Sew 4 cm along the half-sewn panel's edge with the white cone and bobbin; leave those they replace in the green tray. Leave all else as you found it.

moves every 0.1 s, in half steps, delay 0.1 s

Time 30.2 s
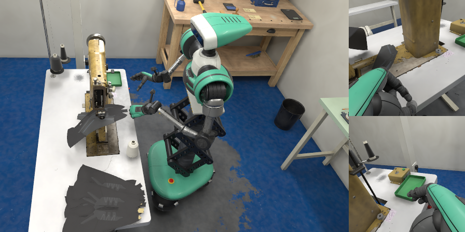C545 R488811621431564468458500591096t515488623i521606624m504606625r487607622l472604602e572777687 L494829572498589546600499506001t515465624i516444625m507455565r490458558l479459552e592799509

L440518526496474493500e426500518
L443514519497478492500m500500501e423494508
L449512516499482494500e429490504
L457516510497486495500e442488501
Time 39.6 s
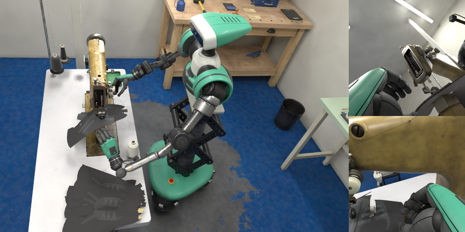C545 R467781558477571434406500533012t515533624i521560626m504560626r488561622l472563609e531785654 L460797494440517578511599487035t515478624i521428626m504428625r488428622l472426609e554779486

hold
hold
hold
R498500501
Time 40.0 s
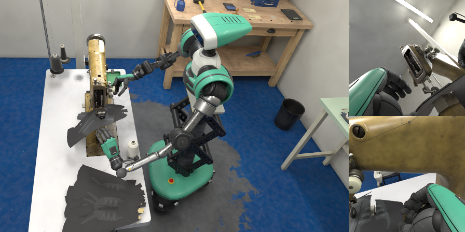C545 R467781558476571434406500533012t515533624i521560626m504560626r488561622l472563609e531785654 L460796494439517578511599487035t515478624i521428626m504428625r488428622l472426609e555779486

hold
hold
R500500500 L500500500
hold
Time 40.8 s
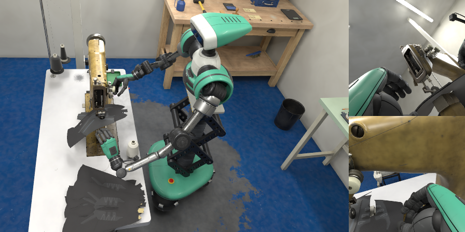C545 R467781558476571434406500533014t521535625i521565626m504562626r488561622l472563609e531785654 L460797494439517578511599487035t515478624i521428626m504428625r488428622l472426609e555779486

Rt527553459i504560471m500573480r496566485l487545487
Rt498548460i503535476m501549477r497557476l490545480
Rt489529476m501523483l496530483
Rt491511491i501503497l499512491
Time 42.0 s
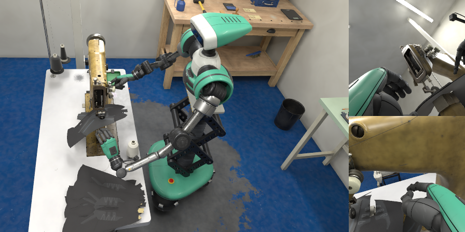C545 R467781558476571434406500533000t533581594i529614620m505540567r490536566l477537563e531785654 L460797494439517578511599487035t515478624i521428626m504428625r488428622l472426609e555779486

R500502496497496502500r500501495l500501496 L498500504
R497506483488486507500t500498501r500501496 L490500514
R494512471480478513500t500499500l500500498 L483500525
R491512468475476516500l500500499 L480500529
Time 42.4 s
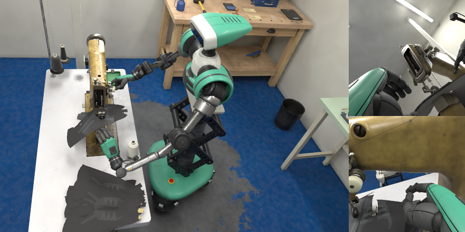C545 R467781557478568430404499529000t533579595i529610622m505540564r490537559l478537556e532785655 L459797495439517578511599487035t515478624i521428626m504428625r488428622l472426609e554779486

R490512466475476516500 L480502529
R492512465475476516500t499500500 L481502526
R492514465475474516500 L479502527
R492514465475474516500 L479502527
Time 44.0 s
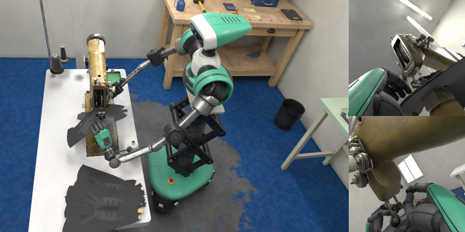C545 R452789534522512403413458475000t532578594i529610622m505540564r490537559l478537555e515773646 L450798508439517578511599487035t515478624i521428626m504428625r488428622l472426609e547778493

hold
hold
hold
R502498499
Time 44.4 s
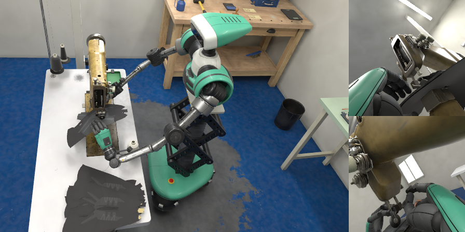C545 R452789534522512403413458475000t532578594i529610622m505540564r490537559l478537555e515772646 L450798508439517578511599487035t515478624i521428626m504428625r488428622l472426609e547778493

hold
hold
hold
R504500483500498500500 Lt500496500i500505500m500504500r500505500l500504500
R508500467500494500500 Lm500505500
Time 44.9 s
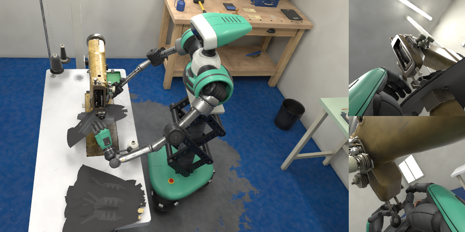C545 R452789534522512403413458475000t532578594i529610622m505540564r490537559l478537555e515773646 L450798508439517578511599487035t515478624i521428626m504428625r488428622l472426609e547778493

R510498456500492500500 Lt500496500i500506500m500505500r500505500l500505500
R509500461500492500500 Lt500496500i500506500m500505500r500505500l500505500
R506498475 Lt500496500i500506500m500505500r500505500l500505500
Lt500496500i500506500m500505500r500505500l500505500
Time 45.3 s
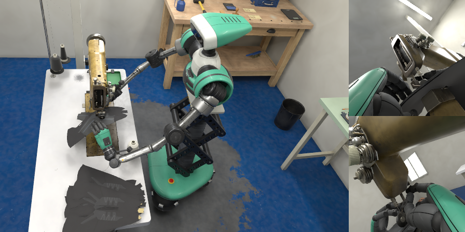C545 R454789527527512404414458471000t532578594i529610622m505540564r490537559l478537555e513772640 L450798508439517578511599487024t515473624i521435626m504434625r488434622l472432609e547778493

Lt500496500i500506500m500505500r500505500l500506500
Ri501501499 Lt500496500i500506500m500505500r500505500l500506500
Rl501500500 Lt500496500i500506500m500505500r500505500l500506500
Lt500496500i500506500m500505500r500505500l500506500
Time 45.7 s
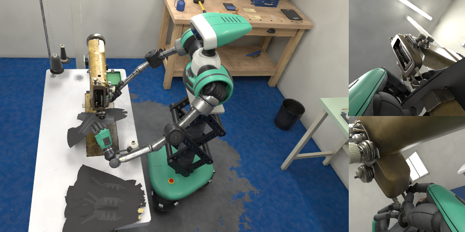C545 R454789526527512405414458470000t532578594i528610622m505540564r490538558l478537555e513771639 L450798508439517578511599487012t515468624i521442626m504440625r488440622l472439610e547778493

Lt499496500i500507499m500505500r500505500l500506500
Lt499496500i500507499m500505500r500505500l500506500
Lt500494500i500507498m500505500r500505500l501506500
Lt500494500m500506500r500505500l501505500
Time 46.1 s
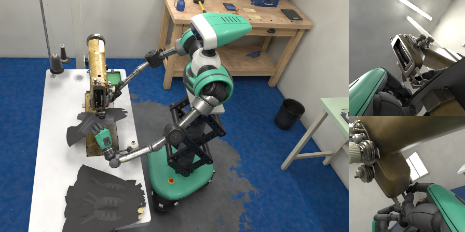C545 R454789526527512405414458470000t532578594i528609621m505540564r490538558l479537554e513771639 L450798508439517578511599487004t515465625i521447626m504446626r488446622l472446610e547778493

Lt500492500i499503499m500506500r500505500
Lt500491498i499507498m500502499
Ri502502499l500501500 Lt501485495i499511496m500504497
Rr499501501 Lt502479492i498515494m500506496
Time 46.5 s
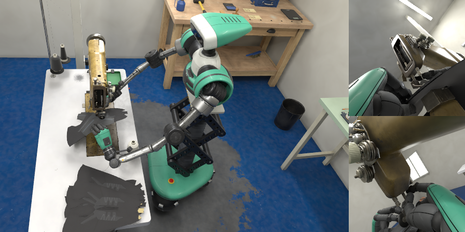C545 R454789526527512405414458470000t532578594i528609621m505540564r490538558l479537554e513771639 L450798508439517578511599487001t515464626i521446627m504450627r488452622l473451610e547778493

hold
Li498514495
hold
Ri502501500l500499500
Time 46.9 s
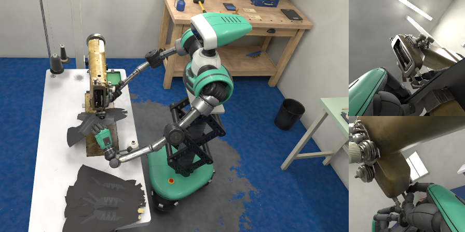C545 R454789526527512405414458470000t532578594i528610621m505540564r490538559l478538554e513771639 L450798508439517578511599487000t514463625i520447626m503450626r488453622l473451610e547778493

hold
Rr500499500 Lt502480493
hold
Rr501499500
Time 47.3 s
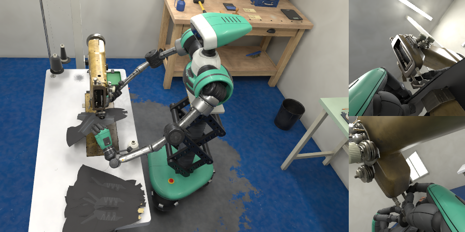C545 R454789526527512405414458470000t532578594i528610621m505540564r490538559l478537554e513771639 L450798508439517578511599487000t515463626i522448626m503450626r488453622l473451610e547778493

hold
hold
Ri503501499r500500499
hold
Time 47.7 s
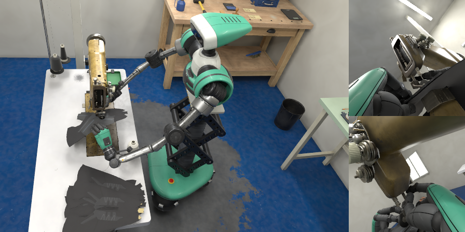C545 R454789526527512405414458470000t532578594i528610622m505540564r490537559l478537554e513771639 L450798508439517578511599487000t515463626i522448626m503450626r488453622l473451610e547778493

hold
hold
hold
hold
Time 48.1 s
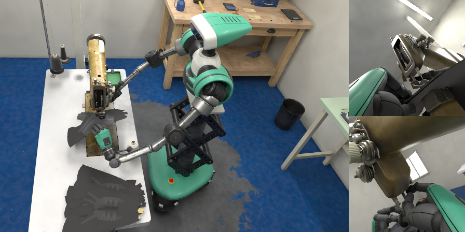C545 R454789526527512405414458470000t532578594i529610621m505540564r490537558l478537554e513771639 L450798508439517578511599487000t515463626i522448626m503450626r488453622l473451610e547778493

R499492498
R498486497r500501500
R495484496
R491482496
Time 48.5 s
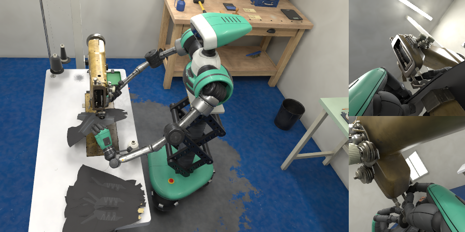C545 R454788526527512405414459470000t532578594i528608622m505540564r490538558l478537554e513771639 L450798508439517578511599487000t515463626i522448626m503450626r488453622l473451610e547778493

R488484496i504503499
R486486497i504503499r500499500
R483492496i504501500
R477494493
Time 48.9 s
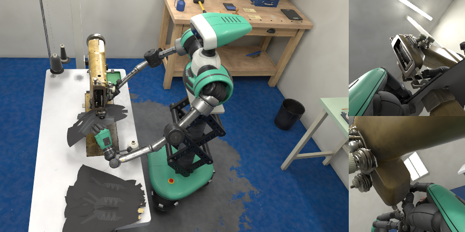C545 R451785525527512405414459470000t532578594i530612620m505540564r490538558l478537554e511769638 L450798508440517578511599487000t515463626i522448626m503450626r488453622l473451610e547778493

R469496491499502506500i501500500
R464496492497504511500
R462494488498510515500
R465490486497514518500
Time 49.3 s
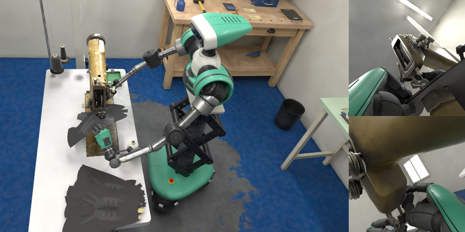C545 R446784523526512404416455471000t532578594i532608622m505540564r490537558l478537554e510767631 L450798508439517578511599487000t515463626i522448626m503450626r488453622l473451610e547778493

R468488487496516517500i499504498
R471486488495514515500i499505498
R480488491i498506498
R492494495499504503500i498507498
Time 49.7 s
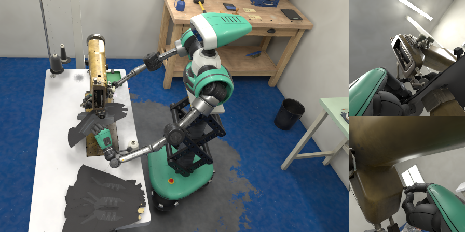C545 R439782521515512402419444480000t532578594i531606622m505540564r490537558l478537554e511767623 L450798508439517578511599487000t515463626i522448626m503450626r488453622l473451610e547778493

Ri498507497
Ri499507497
hold
hold
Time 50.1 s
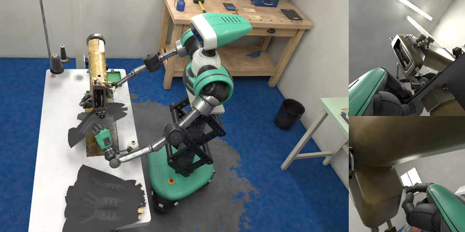C545 R438781520514512402420443482000t532578594i528609622m505540564r490537558l478537554e511766622 L450798508439517578511599487000t515463626i522448626m503450626r488453622l473451610e547778493

Ri501506498 L509500504
L520500506
Ri502505498 L528502506
Ri502505498 L528500506
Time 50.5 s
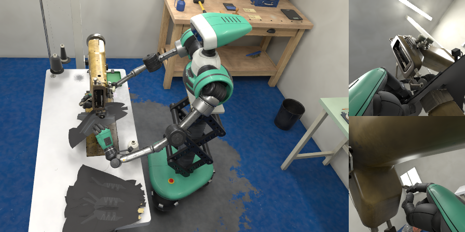C545 R438782520514512402420443482000t532578594i528611621m505540564r490537558l478537554e511766622 L452798509439517578511599487000t515463626i522448626m503451626r488453622l473451610e551780492

L528500506
L528500506
Ri502505497 L528500506
L528500506
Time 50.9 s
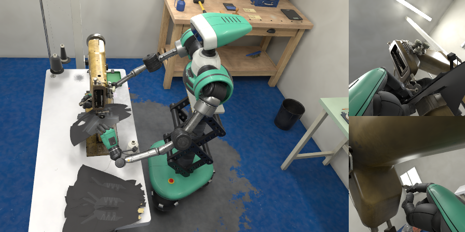C545 R438782520514512402420443482000t532578594i528611621m505540564r490537558l478537554e511766622 L457798509439517578511599487000t515463626i522448626m503451626r488453622l473451610e559785491

L527500505
Ri503503498 L526500500
Ri503503499 L526498496
L526500493e523508500
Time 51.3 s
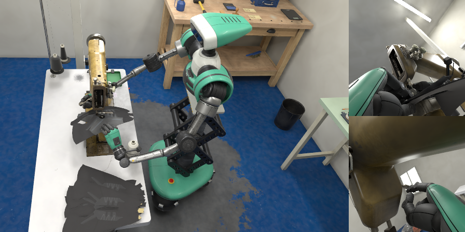C545 R438782520514512402420444482000t532578594i528611620m505540564r490537558l478537554e511766622 L463798510439517577511599487000t515463626i522448626m503450626r488453622l473451610e566787490

Ri502502499 L525500491
R504498502i502503499 L522498491
R513504506501494494500i502503499 L515498493
R522512510503490489500
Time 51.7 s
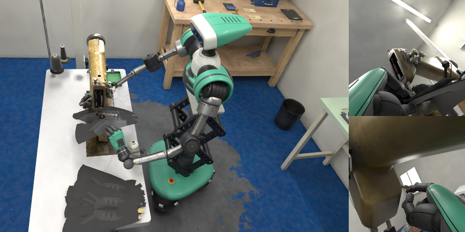C545 R438782521514512402419444482000t532578594i529610621m505540564r490537558l478537554e511767622 L467798508439517577511598487000t515463626i522448626m503450626r488453622l473451610e571788489

R528512515502486485500
R531508516503484482500
R532504518504488483500
R529504517506494487500
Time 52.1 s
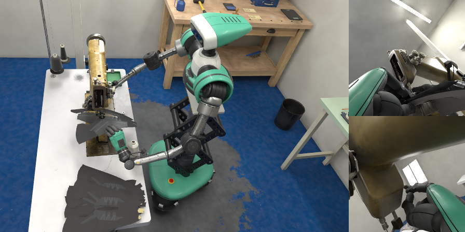C545 R444784523523512403416452474000t532578594i529610622m505540564r490537558l478537554e510767629 L468798508439517578511599487000t515463626i522448626m503450626r488453622l473451610e571788489

R519508526505500492500
R507508533502504496500i501504498
R501510539502506499500
R505510537503508498500i499501499
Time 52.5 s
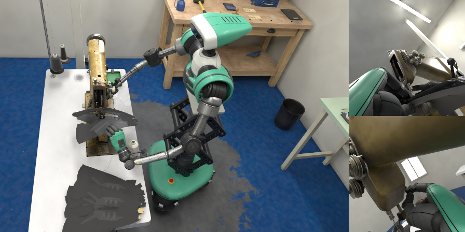C545 R448785528525513404413459472000t532578594i531611621m505540564r490537558l478537554e511768638 L468798508439517578511599487000t515463626i522448626m503450626r488453622l473451610e571788489

R518508533508514495500i498497501
R534502528512522490500
R547496522518526487500
R553494521519526486500
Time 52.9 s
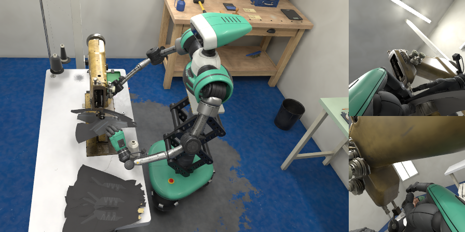C545 R451787534516517403409464478000t532578594i529611621m505540564r490537558l478537554e516772650 L468798508439517578511599487000t515463626i522448626m503450626r488453622l473451610e571788489

R555492520519526486500
R550494520518526487500
R532496513512518493500
R512498504
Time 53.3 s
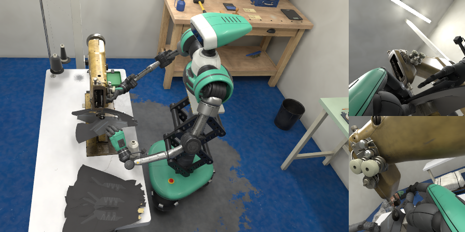C545 R461786538501529404403476492000t532578594i529610621m505540564r490537558l478537554e531784657 L468798508439517578511599487000t515463626i522448626m503450626r488453622l473451610e571788489

hold
hold
hold
hold
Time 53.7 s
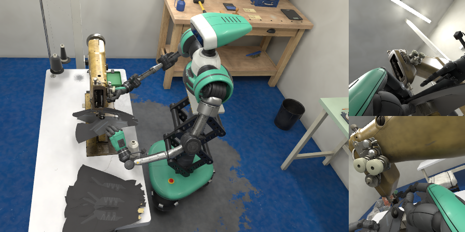C545 R463786539498531405403477495000t532578594i529610621m505540564r490537558l478537554e534786656 L468798508439517578511599487000t515463626i522448626m503450626r488453622l473451610e571788489

hold
hold
hold
hold
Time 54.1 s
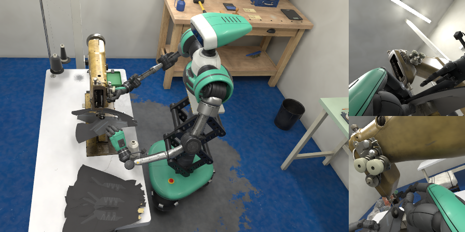C545 R463786539498531405403477495000t532578594i529610621m505540564r490537558l478537554e534786656 L468798508439517578511599487000t515463626i522448626m503450626r488453622l473451610e571788489

hold
hold
hold
Rt500494507i498499501
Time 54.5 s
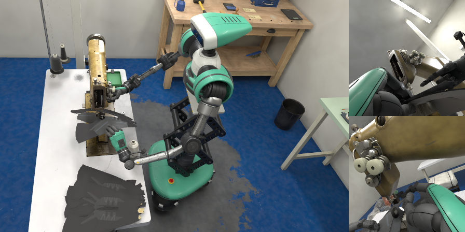C545 R463786539498531405403477494000t532578594i529610621m505540564r490537558l478537554e534786656 L468798508439517578511599487000t515463626i522448626m503450626r488453622l473451610e571788489

Rt498473524i494498502m500501503r500501501
Rt491444531i490497502m501502506r500501503l500500501
Rt488428523i491496502m501501507r500502506l501501503
Rt485436507i492497501m501501506
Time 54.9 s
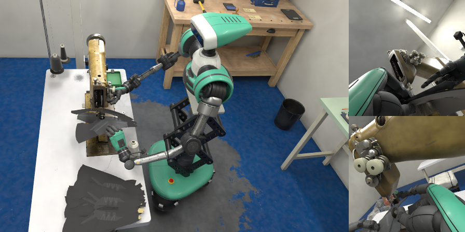C545 R463786539498531405403477494018t528542622i521608623m506541568r490538560l478537555e534786656 L468798508439517578511599487000t515463626i522448626m503450626r488453622l473451610e571788489

Rt490459497m500502505l500501504
Rl500501503
Rr500501501l500500501
Rt499500500i500499500r500501502l501501501
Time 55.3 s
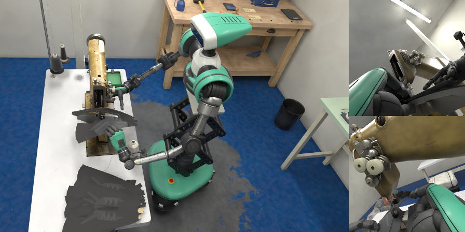C545 R463786539498531405403477494070t516490623i515606624m506543574r490539565l478539559e534786656 L468798508439517578511599487000t515463626i522448626m503450626r488453622l473451610e571788489

R496500498507506496500t499510501i500494502
R491500494517514489500t500516501i500489502
R487500491526518486500i500485501e489502474
R487500491528520485500t500511500i500488500e481496470
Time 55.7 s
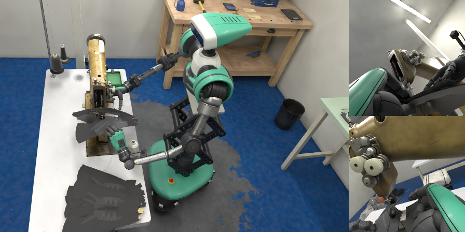C545 R461787538494538408402482499054t515501625i515597626m506543574r490540566l479539560e534787654 L468798508439517578511599487000t515463626i522448626m503450626r488453622l473451610e571788489

R486500492530522484500t500512500i500490500
R486500490530522484500t500515500i500489500
R486502490530522484500t500513500i500488500
R486502490530520484500t500510500i500489500
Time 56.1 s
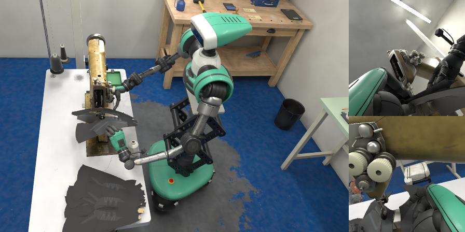C545 R458788537487557419401493511032t515516624i515582626m506543574r490540566l479539560e530786647 L468798508439517578511599487000t515463626i522448626m503450626r488453622l473451610e571788489

R485502491530520484500t500508500i500488500
R484502489529522486500t500508500i500487500
R487500491521516489500i500491500
R495498496511508495500t500504499i500494499m500500499r500500499l500500499
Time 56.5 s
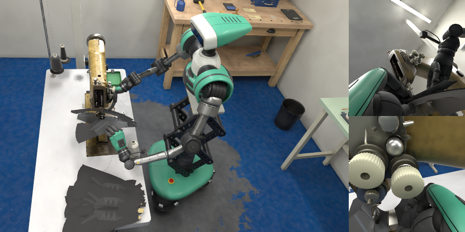C545 R455789535484573434403501524014t515526625i515567626m506543574r490540566l479539560e524783636 L468798508439517578511599487000t515463626i522448626m503450626r488453622l473451610e571788489

Rt500501500i500497500m500501500
Ri500498500
Rt500505499i501493498m500500499
Rt500502500i500499500m500499500r500500501l500500501
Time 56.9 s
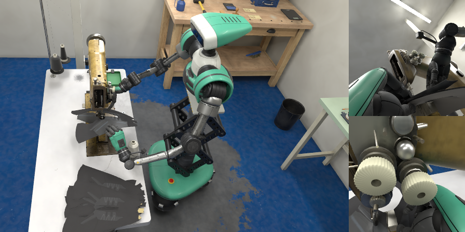C545 R455789536484575436404501526010t515528624i515563626m506544574r490540565l479539559e523782632 L468798508439517578511599487000t515463626i522448626m503450626r488453622l473451610e571788489

Rt500504499i500496499r499500500l500500501
Rt500498501i499503501m500500501r500500501
Rt500501500i500499500
Rt500500501i500502501
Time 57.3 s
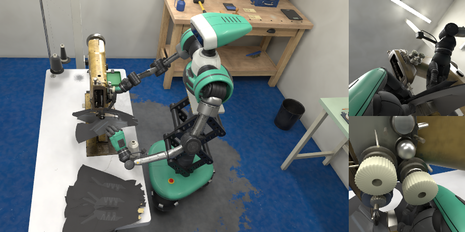C545 R455789535484575436403501526006t515531624i516561625m506543574r490540566l479539560e523782632 L468798508439517578511599487000t515463626i522448626m503450626r488453622l473451610e571788489

Rt500501500
hold
R495502492500498500500
R485504476501494502500
R480506468502492503500
